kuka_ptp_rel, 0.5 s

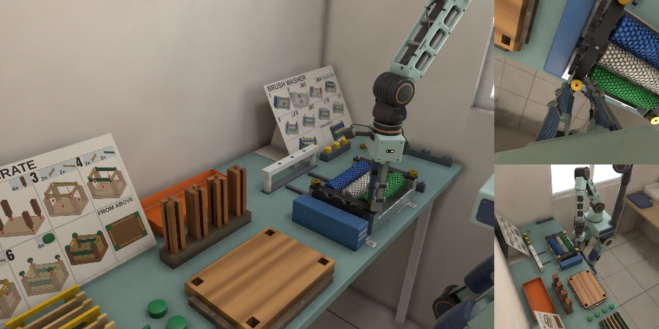R joints 10 25 48 135 -37 32 -155, 313 177 115, 1 0 -100, 66 -75 0, 36. Torso joints 386. Base. Camera -48 1045 654, 60 -66 -45, -74 -68 0

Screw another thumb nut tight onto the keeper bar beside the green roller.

PTP_REL {A1 0.26, A2 0.08, A3 0.27, A4 0.04, A5 -0.25, A6 0.02, A7 -1.11}
GRIP(13.9)
